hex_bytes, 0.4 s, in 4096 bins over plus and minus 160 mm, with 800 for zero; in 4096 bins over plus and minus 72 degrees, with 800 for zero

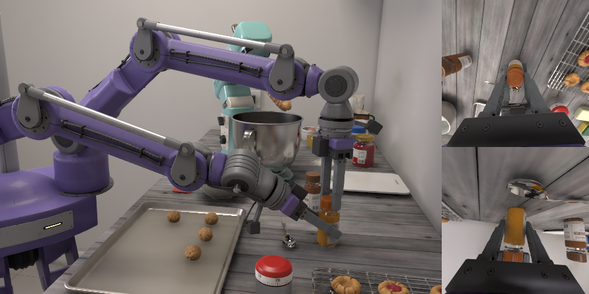R 228 385 785, 80 58 17, -21 0 98, 42. L 226 321 785, 0 100 0, 22 0 -98, 38. Camera 421, 0 26 97, 100 0 0

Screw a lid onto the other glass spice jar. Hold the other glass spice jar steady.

8007FF8007F67FF7F901880080080080080080045F
